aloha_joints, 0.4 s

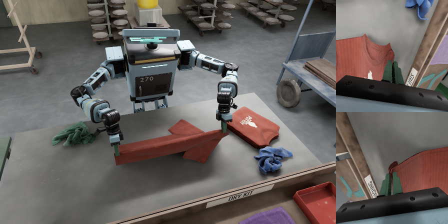R joints 95 47 -72 84 69 -80 -55, 622 -328 1013, 36 0 -93, -93 -1 -36, 7. L joints 105 48 -88 87 75 -75 -49, 614 309 1014, 35 0 -94, 94 1 35, 4. Torso joints 474. Base. Camera 1445 -306 2004, -72 22 -66, 28 96 3
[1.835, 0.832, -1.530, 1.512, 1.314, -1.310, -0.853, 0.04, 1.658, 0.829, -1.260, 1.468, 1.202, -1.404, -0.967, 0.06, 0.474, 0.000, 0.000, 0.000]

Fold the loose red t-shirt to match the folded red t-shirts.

[1.930, 0.895, -1.511, 1.641, 1.254, -1.306, -0.783, 0.00, 1.720, 0.886, -1.209, 1.593, 1.154, -1.406, -0.913, 0.05, 0.475, 0.000, 0.000, 0.000]
